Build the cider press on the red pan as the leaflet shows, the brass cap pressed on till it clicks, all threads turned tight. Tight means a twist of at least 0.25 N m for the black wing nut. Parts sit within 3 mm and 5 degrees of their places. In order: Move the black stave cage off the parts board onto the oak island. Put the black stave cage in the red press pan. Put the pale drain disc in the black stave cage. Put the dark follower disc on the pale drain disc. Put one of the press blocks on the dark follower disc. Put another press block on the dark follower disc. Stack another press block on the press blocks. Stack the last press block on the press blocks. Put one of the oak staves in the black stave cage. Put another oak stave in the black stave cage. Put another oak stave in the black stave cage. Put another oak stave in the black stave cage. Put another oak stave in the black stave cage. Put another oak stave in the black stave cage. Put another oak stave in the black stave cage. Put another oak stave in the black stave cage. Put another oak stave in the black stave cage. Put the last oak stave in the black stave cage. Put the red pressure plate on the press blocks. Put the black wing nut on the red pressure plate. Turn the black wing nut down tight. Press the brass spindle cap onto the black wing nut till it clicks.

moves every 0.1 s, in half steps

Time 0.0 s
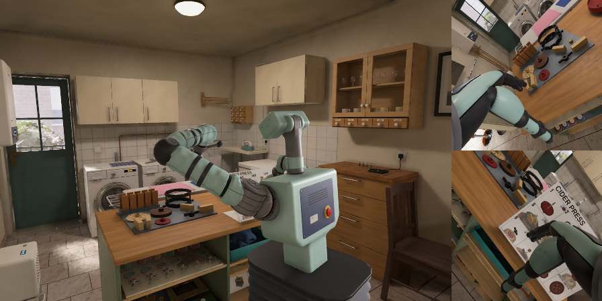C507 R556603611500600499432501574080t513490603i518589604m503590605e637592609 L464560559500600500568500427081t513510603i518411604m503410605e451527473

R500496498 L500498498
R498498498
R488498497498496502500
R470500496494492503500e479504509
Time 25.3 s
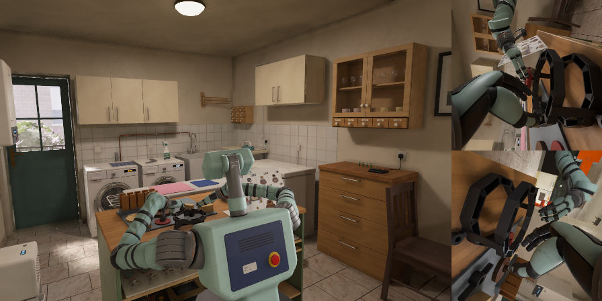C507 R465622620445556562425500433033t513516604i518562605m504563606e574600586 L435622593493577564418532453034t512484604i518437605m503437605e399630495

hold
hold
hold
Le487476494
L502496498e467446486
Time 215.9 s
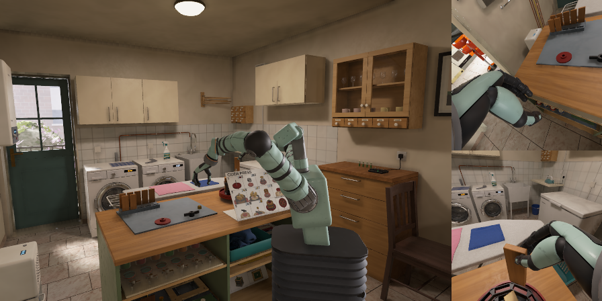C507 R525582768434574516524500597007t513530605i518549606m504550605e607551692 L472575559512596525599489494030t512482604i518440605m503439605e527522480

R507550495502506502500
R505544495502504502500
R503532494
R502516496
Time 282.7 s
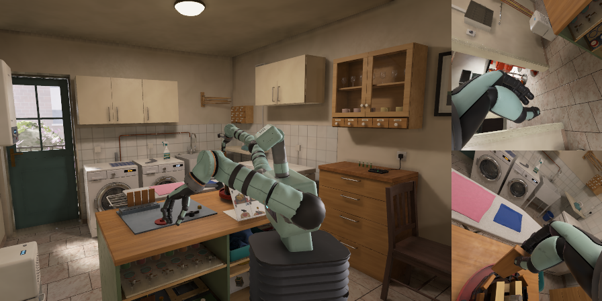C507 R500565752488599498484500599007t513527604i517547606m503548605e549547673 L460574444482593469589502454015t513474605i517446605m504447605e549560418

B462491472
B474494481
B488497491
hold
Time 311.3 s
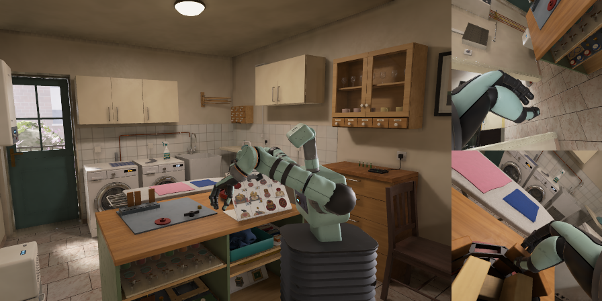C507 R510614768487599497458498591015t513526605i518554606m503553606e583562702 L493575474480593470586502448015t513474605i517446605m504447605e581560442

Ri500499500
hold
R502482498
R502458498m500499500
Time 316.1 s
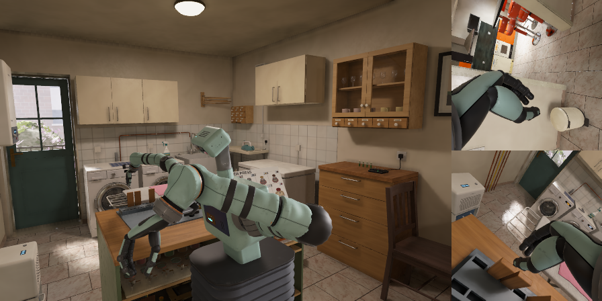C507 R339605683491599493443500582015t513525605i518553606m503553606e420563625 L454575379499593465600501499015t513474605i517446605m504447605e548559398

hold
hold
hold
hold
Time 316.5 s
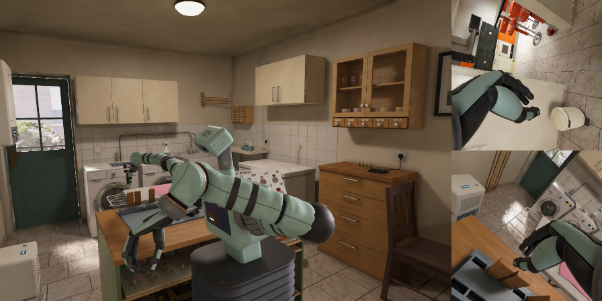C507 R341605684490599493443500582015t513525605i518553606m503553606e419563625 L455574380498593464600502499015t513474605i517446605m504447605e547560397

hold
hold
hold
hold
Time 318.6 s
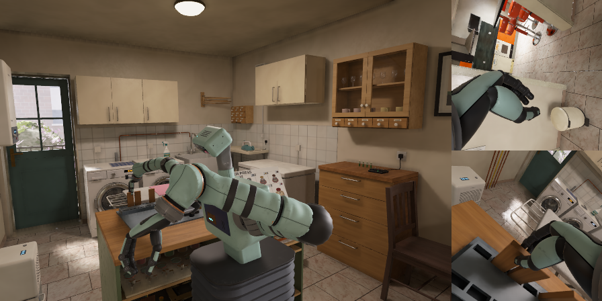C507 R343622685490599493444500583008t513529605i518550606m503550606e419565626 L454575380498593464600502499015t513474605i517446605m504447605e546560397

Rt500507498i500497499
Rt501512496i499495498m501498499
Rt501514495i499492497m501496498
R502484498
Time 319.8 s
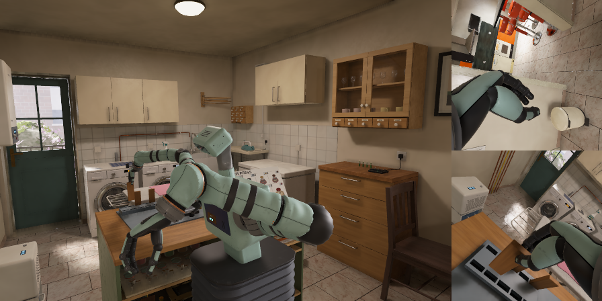C507 R349600669489599494441499581007t513531604i517550605m503550605e438554632 L455575380498593464600502499015t513474605i517446605m504447605e546560397

R491466396498482498500e520492504
R485470393498482498500e508498501
R483468393498482500500e500498498
R485468393498480500500
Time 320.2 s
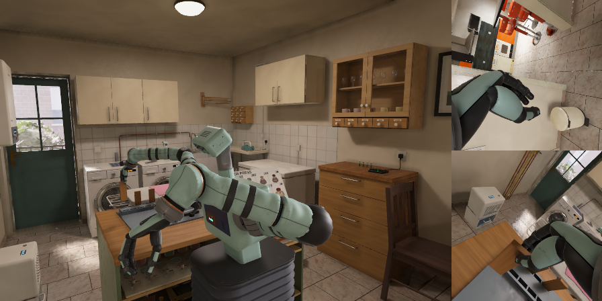C507 R345593646491599493430499572007t513531604i517550605m503550605e441552632 L454575380498593464600501499015t513474605i517446605m504447605e546560397

R485468393496480500500
R485470393496480498500
R485470393498482498500
R485470393498482500500
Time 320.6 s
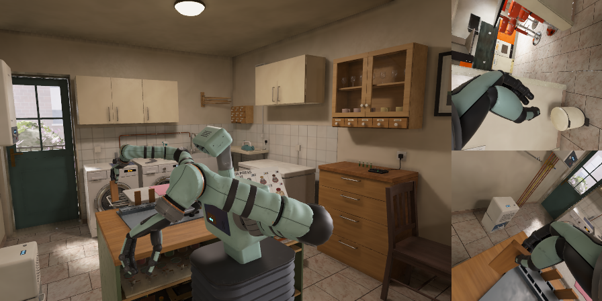C507 R342587623492599491421500561007t513531604i517550605m503550605e437552631 L454575380498593464600502499015t513474605i517446605m504447605e546560397

R485470393498480500500
R485470395498480500500
R485468397498482500500
R485468397500482500500
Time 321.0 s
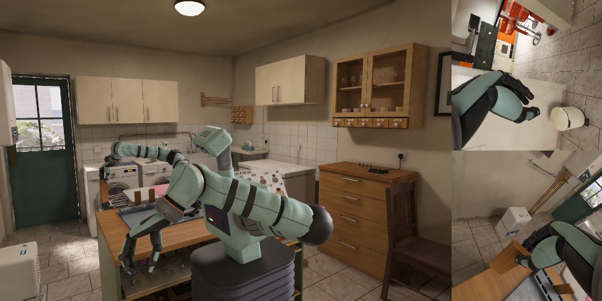C507 R338581599494599489413500549007t513531604i517551605m503550605e427554627 L454575380498593464600502499015t513474605i517446605m504447605e546560397

R485468397500482500500
R487472410498484500500
R491478428498488500500
R496484455500492500500
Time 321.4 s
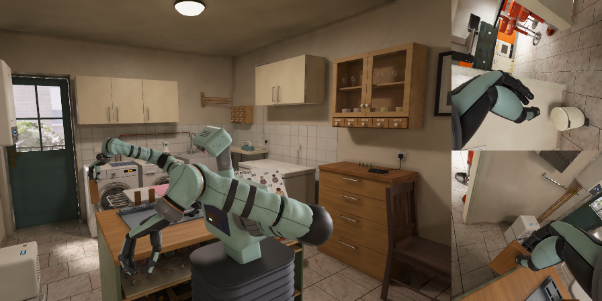C507 R335576581496599489408501540007t513531604i517550605m503550605e416558620 L454575380498593464600501499015t513474605i517446605m504447605e547560397

R500490482500496502500
hold
hold
hold
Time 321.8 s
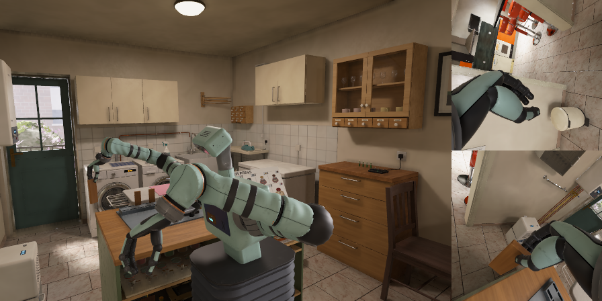C507 R335575580495599489408500539007t513531604i517551605m503550605e414558619 L455575380498593464600502499015t513474605i517446605m504447605e547560397

hold
hold
R502498502
R502498502
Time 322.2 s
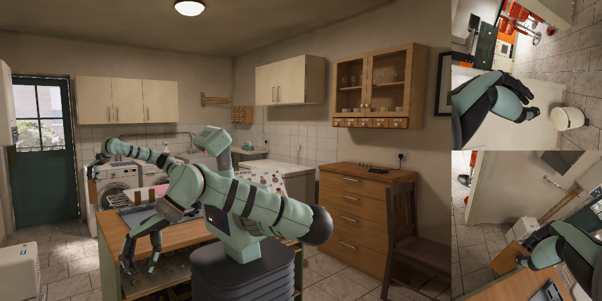C507 R334575580495599489408500539007t513531604i517551605m503550605e414558619 L454575380498593464600502499015t513474605i517446605m504447605e547560397

hold
hold
Rt500512496
B494500496
B484501488
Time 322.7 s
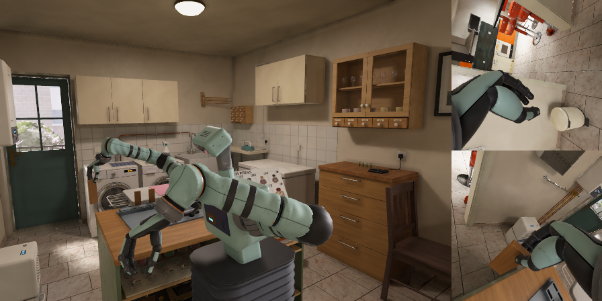C507 R335576581495599489408500539007t513531604i517550605m503550605e416558620 L454575380498593465600501499015t513474605i517446605m504447605e547560398

B473503480
B462504473
B453504466
B446505461
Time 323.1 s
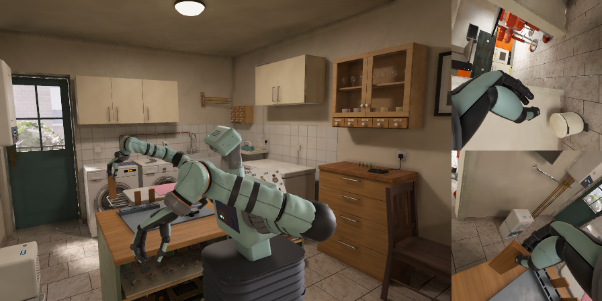C507 R355575602494599489412500547007t513531604i517550605m503550605e439558635 L457575393495593465600502491015t513474605i517446605m504447605e552559402

B440506457
B437506454
B437507454
B438507455
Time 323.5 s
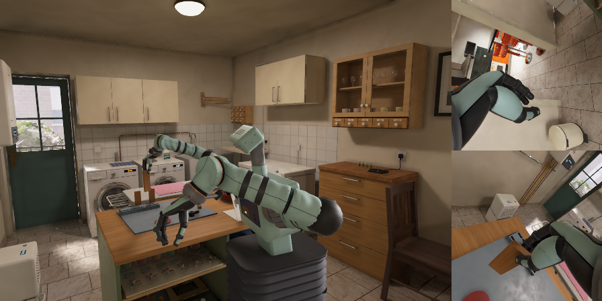C507 R392576635493599490419500558007t513531604i517550605m503550605e478558655 L464575413490593465597501477015t513474605i517446605m504447605e558560409

B441506457
B446505461
B453504466
B462503472
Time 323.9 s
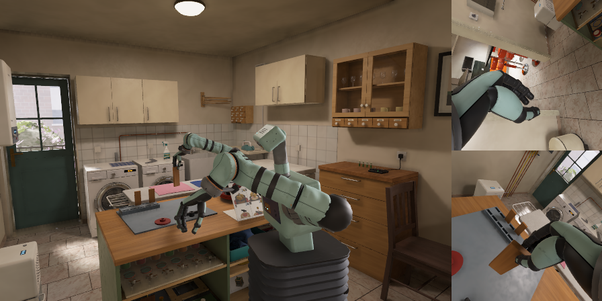C507 R428575659491599491426500568007t513531604i517550605m503550605e516558668 L473575429486593467594502465015t513474605i517446605m504447605e565560414

R496500498 B472503480
B483502488
B493499494
B493495488
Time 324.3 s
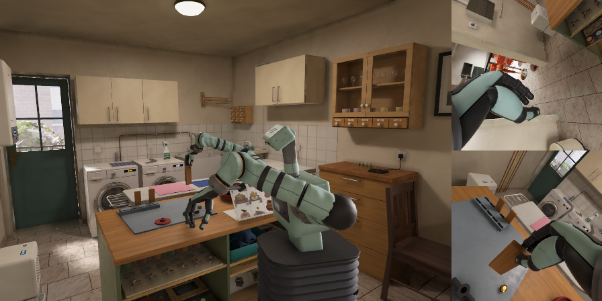C507 R442575666491599491430500571007t513531604i517550605m503550605e529558672 L477575435484593468592502461015t513474605i517446605m504447605e567560416

B484489474
B474483459
B466478446
B460475438
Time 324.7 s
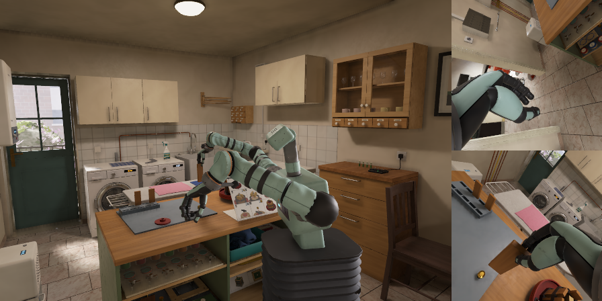C507 R465576690491599493439500579007t513531604i517550605m503550605e555558686 L472575457481594470587501450015t513474605i517446605m504447605e562559427

B458474434
B460475435
B463477441
B470481452
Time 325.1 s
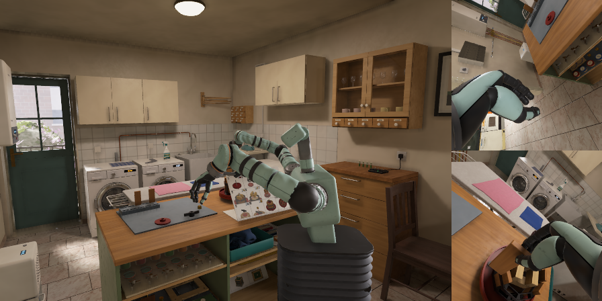C507 R511576725489599494455500589007t513531604i517550605m503550605e597558702 L473575495475593474576501435015t513474605i517446605m504447605e554560447

B479486466
B489493482
hold
hold
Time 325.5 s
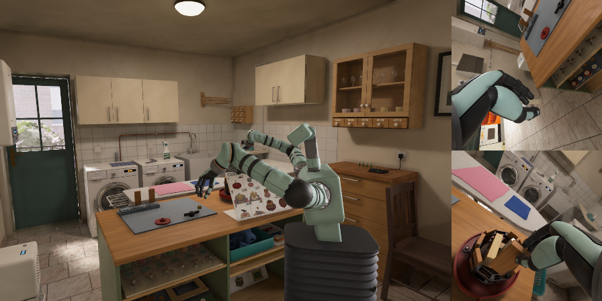C507 R529576734488599495461500592007t513531604i517550605m503550605e612558706 L476574506474593475571502430015t513474605i517446605m504447605e553560454

hold
hold
hold
hold
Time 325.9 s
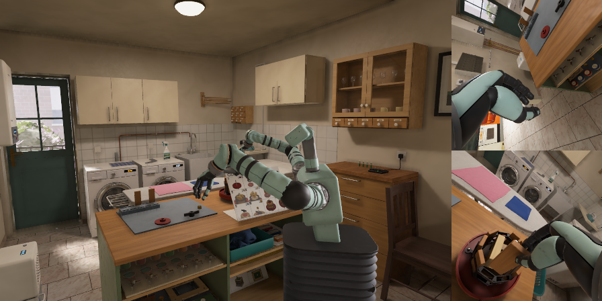C507 R527576733489599495461500592007t513531604i517550605m503550605e612558705 L474575506474593476571502430015t513474605i517446605m504447605e553560454

hold
hold
hold
R500500498
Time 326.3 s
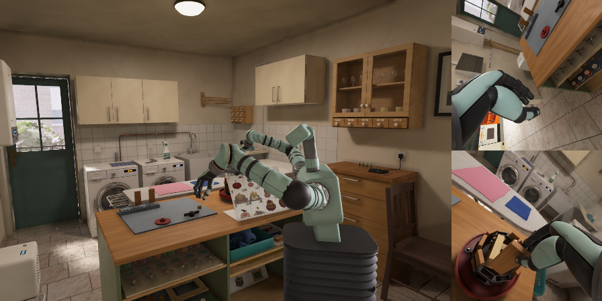C507 R527576733489599495461500592007t513531604i517550605m503550605e612558705 L474575506474593476571501430015t513474605i517446605m504447605e553560454

R505514495502496502500
R505532493504494502500
R503544494502496502500
R500550496500498502500
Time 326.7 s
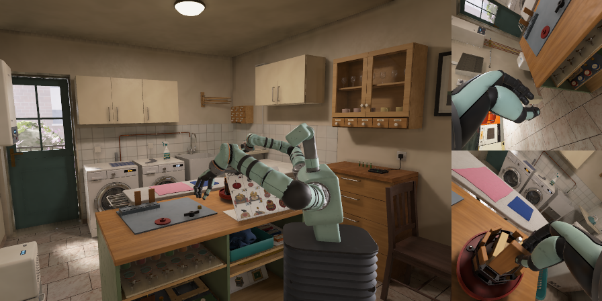C507 R528583732488599496458498591007t513531604i517550605m503550605e616558705 L475575506474593476571502430015t513474605i517446605m504447605e553560454

R500546496
R502534498
R502516498
hold
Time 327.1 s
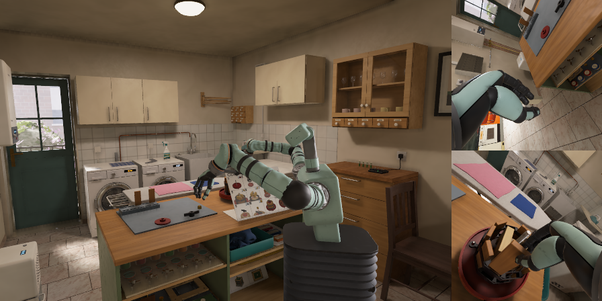C507 R527591732487599496458498591007t513531604i517550605m503550605e617558705 L474575506474593476571502430015t513474605i517446605m504447605e553560454

hold
hold
R502496500
hold
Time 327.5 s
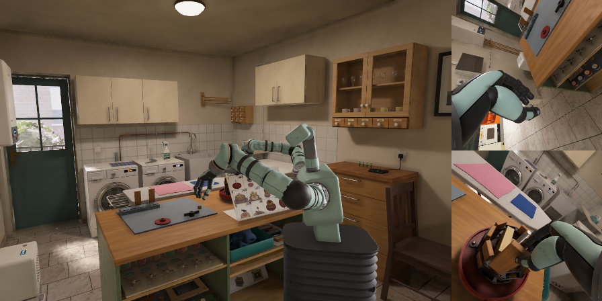C507 R527591732487599496458498591007t513531604i517550605m503550605e617558705 L474575506474593476571502430015t513474605i517446605m504447605e553560454

R504498500
R506500501
R506502501
R504506500
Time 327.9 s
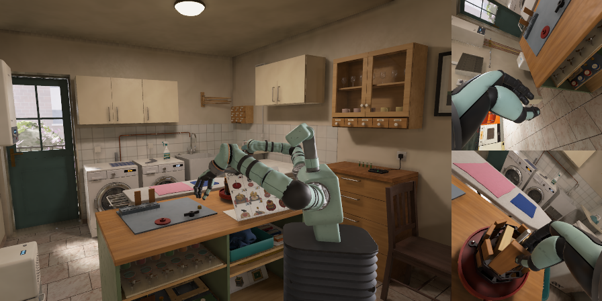C507 R528592732487599496458498591007t513531604i517550605m503550605e618558705 L475575506474593476571502430015t513474605i517446605m504447605e553560454

R502508498
R502508498
R502506498
R502502498
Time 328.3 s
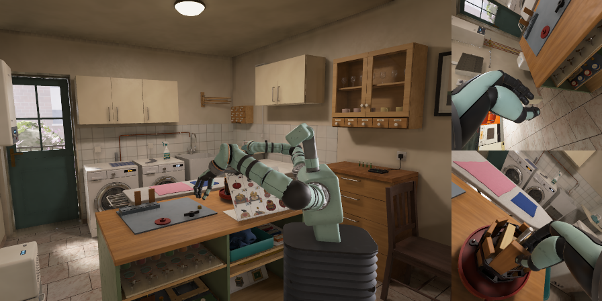C507 R528594732487599496458498591007t513531604i517550605m503550605e618558705 L474575506474593476571502430015t513474605i517446605m504447605e553560454

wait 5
R504496500
hold
hold
hold
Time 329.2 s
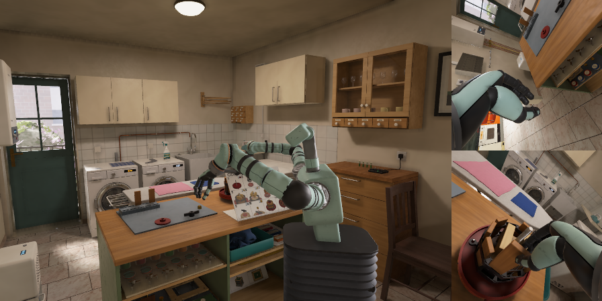C507 R528594732487599496458498591007t513531604i517550605m503550605e619558705 L474575506474593476571502430015t513474605i517446605m504447605e553560454

R500516498
R500536496
R502546496
R502548498
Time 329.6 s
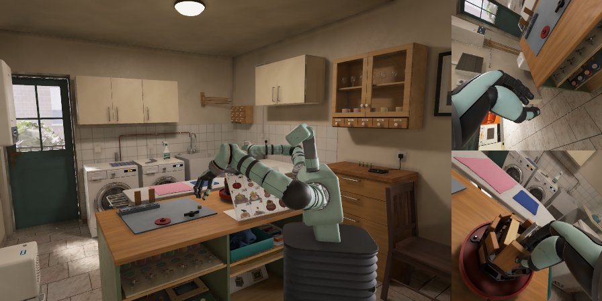C507 R528601732487599496458498591007t513531604i517550605m503550605e619558705 L474575506474593476571502430015t513474605i517446605m504447605e553560454

R502542500
R502530500
R502522498
R502520498
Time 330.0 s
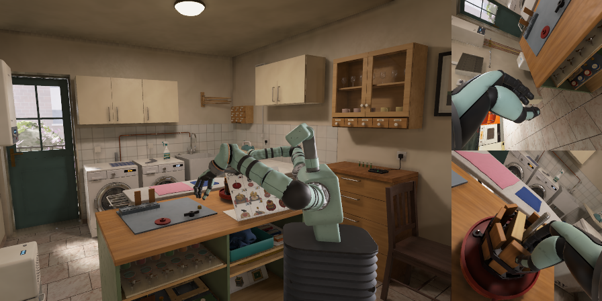C507 R528609732487599496458498591007t513531604i517550605m503550605e618559705 L474575506474593476571502430015t513474605i517446605m504447605e553560454

R502520498
R502520498
R502510498t502511496i500492498
hold
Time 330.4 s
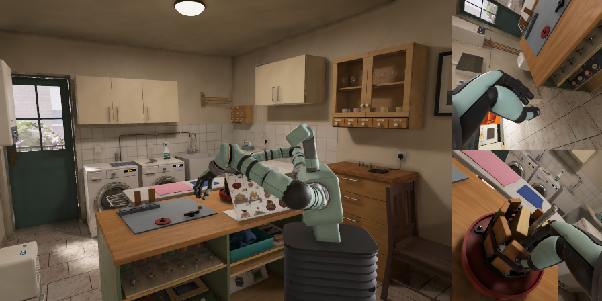C507 R528614732487599496458498591007t513531604i517550605m503550605e618560706 L474575506474593476571502430015t513474605i517446605m504447605e553560454

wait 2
Rt500506498i500496499m500498499
Rt500501500i500501500m500501500
Rt500499500
Rt500499500i500502500m500502500
Rt500498500i500502500m500502500
Rt500498500i500502500m500502500
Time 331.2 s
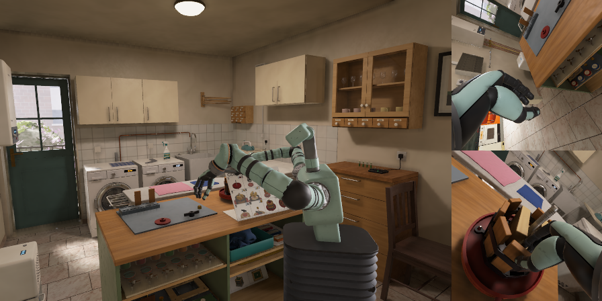C507 R528614732487599496458498591011t513528605i518553606m503553605e618560706 L474575506474593476571502430015t513474605i517446605m504447605e553560454

Rt500498500m500501500
Rt500498500i500500499
R502482498i500499500
R502454500
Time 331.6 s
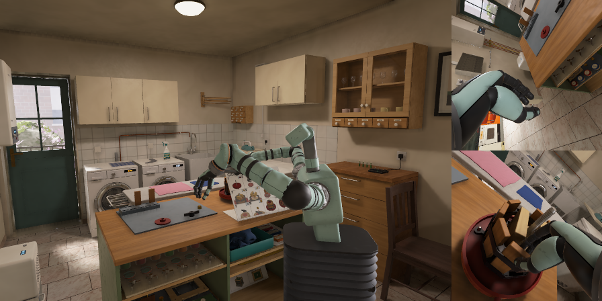C507 R528611732487599496458498591015t513526605i518553605m503553605e618560706 L474575506474593476571502430015t513474605i517446605m504447605e553560454

R521444511502504498500
R553458531501508494500
R577476546501512490500
R588490553501514488500
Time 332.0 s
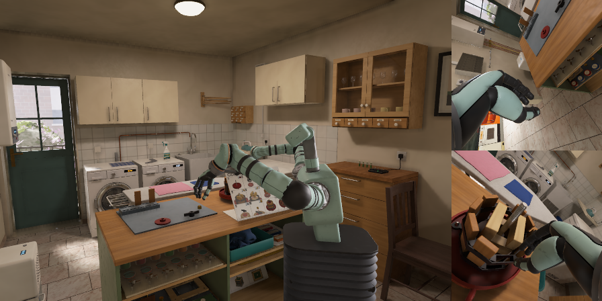C507 R540604740492600498464499593014t513526605i518553606m503553605e624555703 L475575506474593476571502430015t513474605i517446605m504447605e553560454

R590498556502516486500
R592500558502516486500
R592498558502514486500e530490486
R592498556502514486500
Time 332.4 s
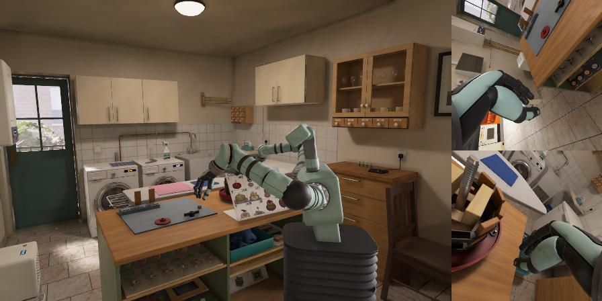C507 R561604753502600499475501597014t513526605i518553606m503553605e632551699 L474575506474593476571502430015t513474605i517446605m504447605e553560454

R592498556502516486500
R592496556502516486500
R592498556502514486500
R590498556501514488500
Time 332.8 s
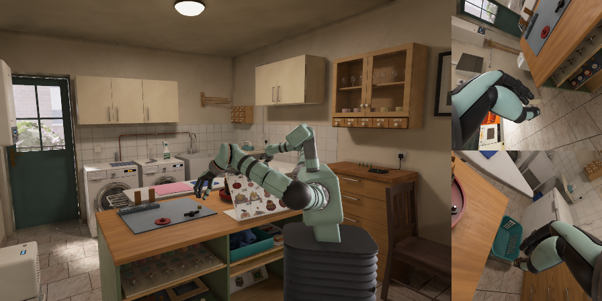C507 R581605765512599499487503599014t513526605i518553606m503553605e637549696 L475575506474593476571502430015t513474605i517446605m504447605e553560454

R590498556501516488500
R592498556502516486500
R592498556504514486500
R590498556504514486500
